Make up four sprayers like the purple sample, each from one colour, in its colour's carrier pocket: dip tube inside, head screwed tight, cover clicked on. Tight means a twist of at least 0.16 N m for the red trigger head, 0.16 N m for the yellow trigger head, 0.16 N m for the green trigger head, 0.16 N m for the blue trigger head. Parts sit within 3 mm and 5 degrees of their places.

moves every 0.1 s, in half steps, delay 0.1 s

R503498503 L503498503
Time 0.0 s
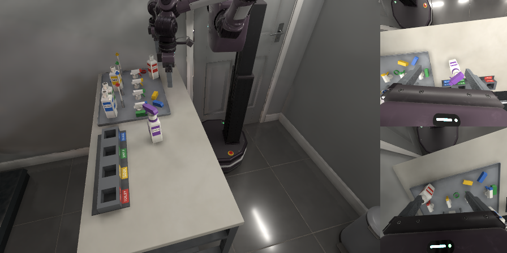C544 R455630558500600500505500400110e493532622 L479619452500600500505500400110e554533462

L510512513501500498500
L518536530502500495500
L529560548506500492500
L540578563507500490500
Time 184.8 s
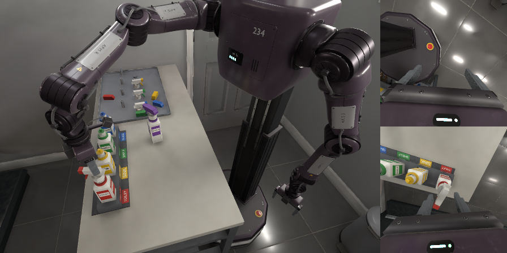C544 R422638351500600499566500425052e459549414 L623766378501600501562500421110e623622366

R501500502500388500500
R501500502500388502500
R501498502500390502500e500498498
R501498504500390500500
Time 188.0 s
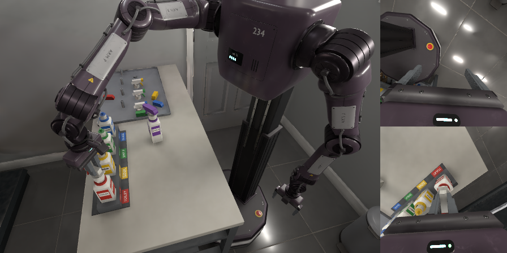C544 R422645351500600500465500406016e461547412 L623766378501600501562500421110e623622366

hold
R501498504500522500500
R501498504498548500500
R501500504500568500500
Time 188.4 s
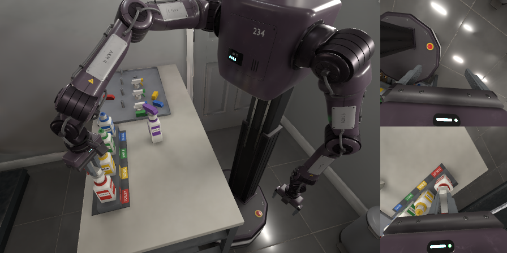C544 R422645351500600500454500411016e460548412 L623766378501600501562500421110e623622366

R501500502500584500500
R501500504500598500500
R501500504500604500500
R501500504500606500500
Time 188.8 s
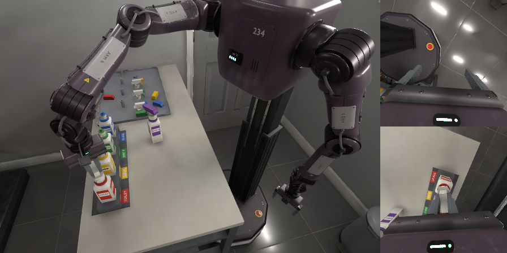C544 R422645351500600499413500450016e460551412 L623766378501600501562500421110e623622366

R501500504500608500500
R501500504500608500500
R501500504500606500500
R503500505500606500500e503504495
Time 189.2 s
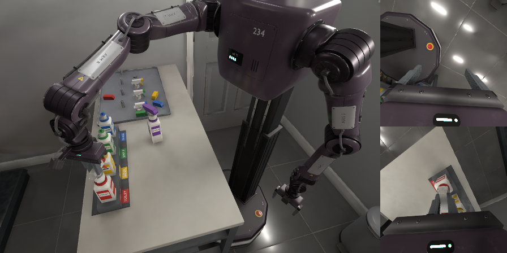C544 R422645351500600499408500540016e460557413 L623766378501600501562500421110e623622366

R503500505500608498500e505498495 Le500500500
R503500505500606498500
R503498505500606498500e503506495
R503500505500608498500e505500495
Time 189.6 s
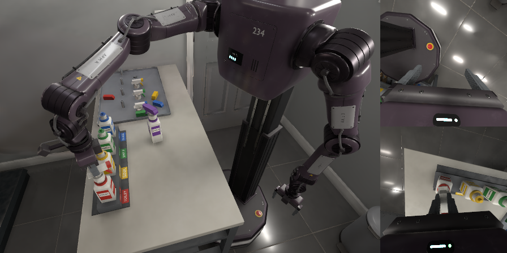C544 R422645351500600499458501591016e460557413 L623766378501600501562500421110e623622366

R503500505500608498500e506500493
R505498503500606498500e504498493
R505498503500606498500
R503498503500608498500e508506492
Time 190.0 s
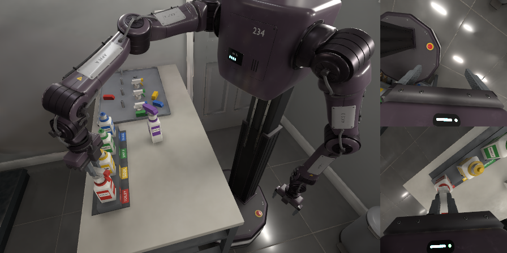C544 R422645351500600499547501588016e460557412 L623766378501600501562500421110e623622366

R503500503500608498500
R503498503500608500500e505502495
R503498505498606500500e500494500 Le496500501
R503498505499606498500
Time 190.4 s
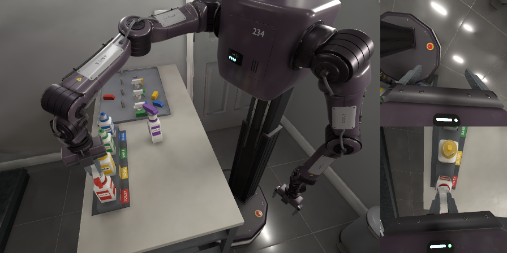C544 R422645351499600500597501525016e460556412 L623766378501600501562500421110e623622366

R503500505499608498500e502504499
R503500503498608500500e498498500
R501498502498608500500e500500498
R501498502499606498500e503504495 Le505500497
